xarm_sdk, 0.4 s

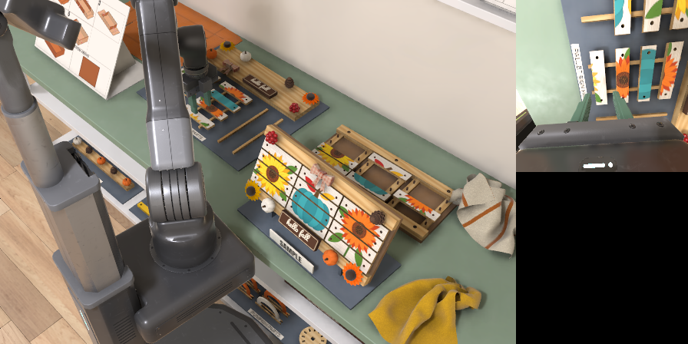R 372 405 74, 1 -1 -100, 99 11 1, 40. Base. Camera -300 -776 1229, 40 55 -73, 79 -61 -2
arm.set_servo_cartesian([372.3, 405.5, 73.8, 179.7, 0.6, 96.1])
arm.set_gripper_position(308)
base.move(0.0, 0.0, 0.0)

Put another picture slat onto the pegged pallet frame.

arm.set_servo_cartesian([367.4, 416.6, 59.8, 179.7, 0.3, 96.1])
